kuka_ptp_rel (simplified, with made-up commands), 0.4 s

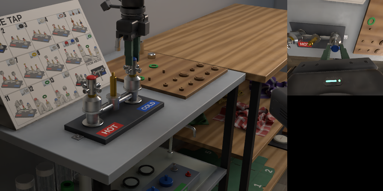R joints -79 44 73 0 63 26, 230 542 148, 0 0 -100, 80 -60 0, 31. Torso joints 476. Base. Camera -925 768 546, 89 -20 -40, -21 -98 1

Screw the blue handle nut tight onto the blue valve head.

PTP_REL {A1 0.08, A2 0.06, A3 -0.11, A4 0.18, A5 0.09, A6 -51.20}
